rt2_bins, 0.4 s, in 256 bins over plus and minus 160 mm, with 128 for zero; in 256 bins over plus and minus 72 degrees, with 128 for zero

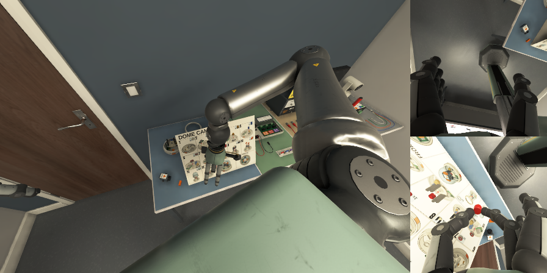R 339 -232 186, 0 0 -100, -73 68 0, 10, tips 0 -17 144, 23 78 145, 0 12 146, -23 80 145. L 380 292 469, 0 1 -100, 0 -100 -1, 126, tips 0 76 145, 23 -74 147, 0 -74 147, -23 -74 147. Base. Camera 117 -51 757, 53 -32 -78, -52 -85 -1

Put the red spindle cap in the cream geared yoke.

0 128 133 129 127 128 128 255 128 128 128 128 128 128 128 128 128 128 128 128 129 134 126 128 128 128 0 128 128 128 128 128 128 128 128 128 128 128 128 137 180 146
